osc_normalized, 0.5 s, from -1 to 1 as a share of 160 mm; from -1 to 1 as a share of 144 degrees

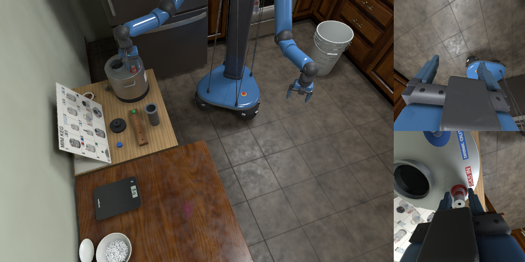R 688 -452 234, 0 0 -100, -50 87 0, 41. L 526 472 93, 0 0 -100, 0 -100 0, 94. Base. Camera 1582 233 1250, -50 -18 -85, -30 95 -3

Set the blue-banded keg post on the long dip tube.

[0.002, 0.000, 0.301, 0.000, 0.000, 0.000, 0.12, 0.000, 0.000, 0.000, 0.000, 0.000, 0.000, -1.00, 0.000, 0.000, 0.000]
